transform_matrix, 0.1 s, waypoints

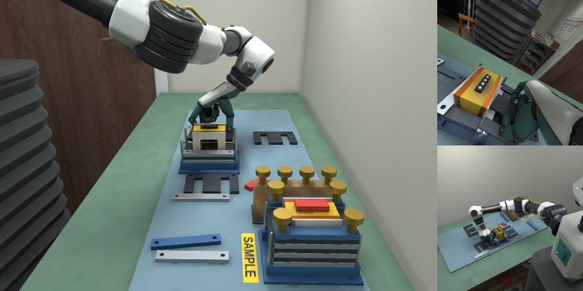R 260 -500 54, -18 1 -98, -12 99 3, 19, tips 20 24 107, 19 71 109, 7 45 63, -10 43 56, -22 42 51. Base. Camera -546 -692 398, 89 19 -41, 21 -98 -1
matrix: -0.976 -0.118 -0.182 0.260 -0.120 0.993 0.005 -0.500 0.180 0.027 -0.983 0.054; gripper: 0.019; thumb: 0.020 0.024 0.107; index: 0.019 0.071 0.109; middle: 0.007 0.045 0.063; ring: -0.010 0.043 0.056; little: -0.022 0.042 0.051
base: 0.000 0.000 0.000

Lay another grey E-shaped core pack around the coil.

matrix: -0.976 -0.119 -0.183 0.256 -0.122 0.993 0.005 -0.501 0.181 0.027 -0.983 0.055; gripper: 0.005; thumb: 0.021 0.043 0.098; index: 0.020 0.053 0.100; middle: 0.007 0.045 0.064
base: 0.000 0.000 0.001
